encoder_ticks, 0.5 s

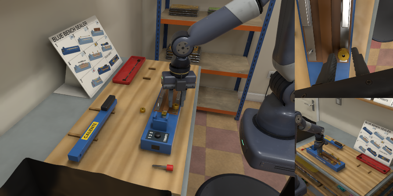R joints -11 24 99 0 57 -98, 437 78 953, -1 0 -100, -94 -33 1, 31. Torso joints 488. Base. Camera 381 759 1408, 20 -82 -54, -97 -25 2
1919,2324,3177,2053,2695,930,31,488,0,0,2048

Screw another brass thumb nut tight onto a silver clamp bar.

1917,2329,3182,2048,2682,183,12,488,0,0,2048
